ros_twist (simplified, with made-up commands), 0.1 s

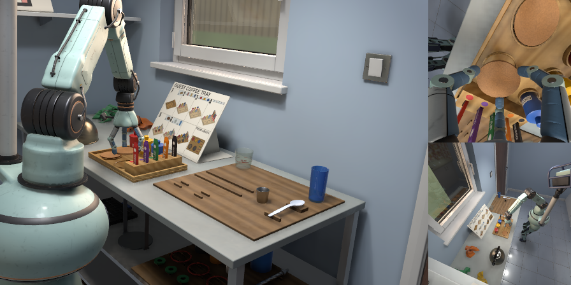R 384 340 76, -1 -1 -100, 100 9 -1, 74, tips 0 -47 147, 38 22 146, -38 22 146. Base. Camera -398 -1020 560, 64 71 -28, 75 -66 5

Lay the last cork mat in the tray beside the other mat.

twist: {linear: {x: 0.003, y: -0.004, z: -0.051}, angular: {x: -0.03, y: 0.03, z: 0.00}}
gripper: {position: 0.060}
thumb: {thumb_x: 0.000, thumb_y: 0.000, thumb_z: 0.000}
index: {index_x: 0.000, index_y: 0.000, index_z: 0.000}
middle: {middle_x: 0.000, middle_y: 0.000, middle_z: 0.000}
cmd_vel: {linear: {x: 0.000, y: 0.000}, angular: {z: 0.00}}
